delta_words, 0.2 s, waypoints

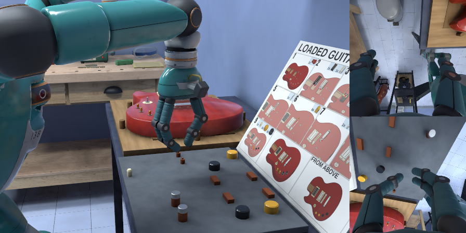R 10 271 736, -1 100 0, -85 -1 -52, 17, tips 0 -18 145, 12 16 146, -12 17 147. L -224 183 1460, 0 100 0, 13 0 -99, 126, tips 0 75 145, 12 -74 147, -12 -74 147. Base. Camera 1209, 0 29 96, 100 0 0

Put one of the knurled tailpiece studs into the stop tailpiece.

R left 4 down 7 near 50 tipnear 1 cw 9t500500500i500500500m500500500 L right 0 tipaway 0 B500500500
